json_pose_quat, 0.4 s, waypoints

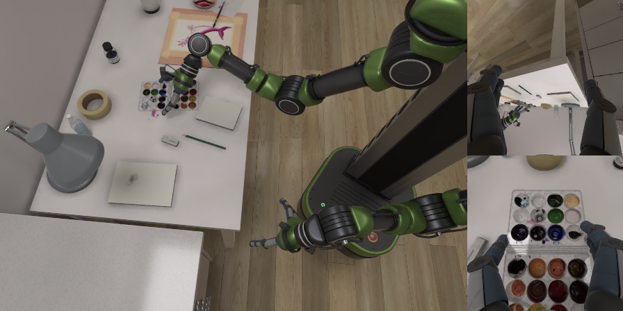R 343 -850 66, 41 -53 -74, -75 -65 5, 117, tips 0 -67 146, 12 63 148, -12 71 146. L 514 -285 100, -9 -55 -83, 100 -8 -6, 126, tips 0 75 146, 12 -74 147, -12 -75 146. Camera 708 -269 982, -32 -24 -92, -59 81 -1
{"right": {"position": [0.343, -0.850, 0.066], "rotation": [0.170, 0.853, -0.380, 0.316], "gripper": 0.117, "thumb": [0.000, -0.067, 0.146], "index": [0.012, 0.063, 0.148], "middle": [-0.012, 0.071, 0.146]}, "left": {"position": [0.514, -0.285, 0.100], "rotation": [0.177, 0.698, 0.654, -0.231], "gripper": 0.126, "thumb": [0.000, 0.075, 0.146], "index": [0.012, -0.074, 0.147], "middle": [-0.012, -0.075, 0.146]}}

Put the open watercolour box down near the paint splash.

{"right": {"position": [0.308, -0.930, 0.036], "rotation": [0.190, 0.831, -0.428, 0.302], "gripper": 0.102, "thumb": [0.000, -0.047, 0.149], "index": [0.012, 0.047, 0.150], "middle": [-0.012, 0.047, 0.151]}, "left": {"position": [0.514, -0.286, 0.099], "rotation": [0.178, 0.697, 0.654, -0.232], "middle": [-0.012, -0.074, 0.147]}}
